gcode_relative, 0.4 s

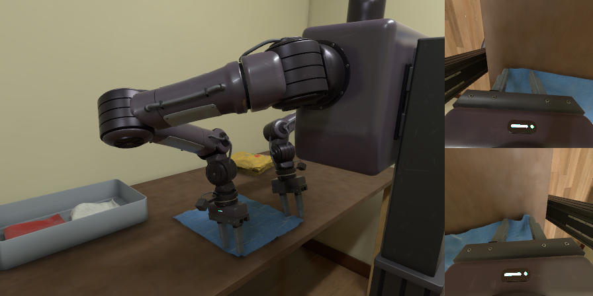R 260 -145 823, -32 3 -95, -95 1 32, 44. L 270 144 820, -22 -1 -98, 98 -2 -22, 44. Base. Camera -199 659 1271, 69 -68 -25, -70 -71 2

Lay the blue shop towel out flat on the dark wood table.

T1 G91 G1 X-17.8 Y0.5 Z0.1
T2 G91 G1 X-19.7 Y0.4 Z0.0
